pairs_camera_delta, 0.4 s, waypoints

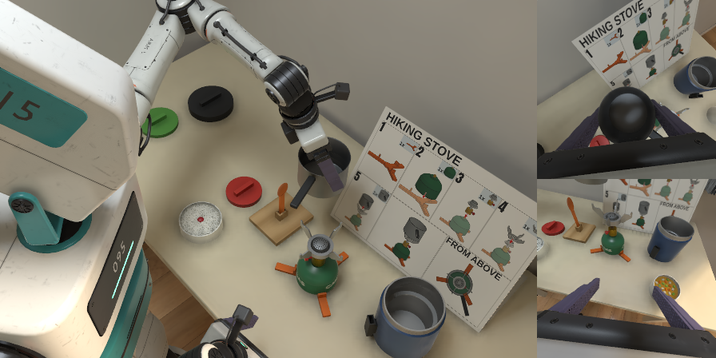R 15 310 1129, 46 10 88, 73 52 -44, 121. L 120 -32 1237, 34 51 79, 27 75 -60, 106. Base. Camera 1976, 0 -64 -77

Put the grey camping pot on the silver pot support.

R: position x=+0 y=+0 z=+0 rotation rx=+0.1 ry=+0.0 rz=+0.0 | L: position x=-5 y=+63 z=-50 rotation rx=-0.4 ry=-10.3 rz=-12.6 grip=-15 | base forward=+0 left=+0 turn_left=+0.0
